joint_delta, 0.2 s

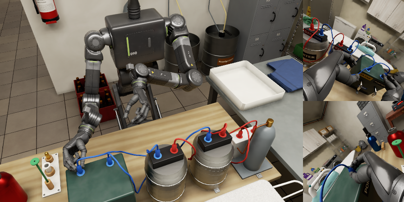R joints 18 17 5 103 -26 -47 117, 604 -413 272, 98 11 -19, 12 -99 6, 9, tips 14 37 123, 22 61 126, 6 61 126, -10 43 56, -22 42 51. L joints 58 -2 -68 104 -5 -85 132, 491 -183 322, 47 -76 -45, -85 -53 0, 29, tips 15 -25 124, 24 -69 125, 6 -69 125, -10 -40 66, -22 -39 59. Torso joints 306. Base. Camera 1150 -304 1002, -71 23 -67, 34 94 -3

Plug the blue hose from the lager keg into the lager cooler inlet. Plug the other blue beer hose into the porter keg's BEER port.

R500499500500499501501491t509543473i497474488m498473485r500500500l500500500 L499500500500500500500500t500500500i500500500m500499500r500500499l501499499 B500500500
